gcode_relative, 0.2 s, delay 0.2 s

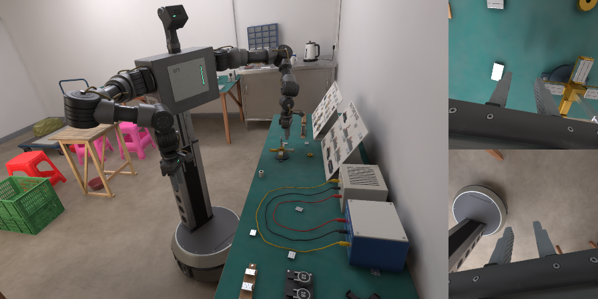R 414 -332 217, 0 0 -100, 56 -83 0, 33. L 365 460 87, 1 0 -100, 43 -90 0, 37. Base. Camera 1200 -705 780, -69 55 -46, 67 73 -13

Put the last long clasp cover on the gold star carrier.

T2 G91 G1 X-10.7 Y10.1 Z-12.0 A0.0 B0.0 C-0.4 S37.1
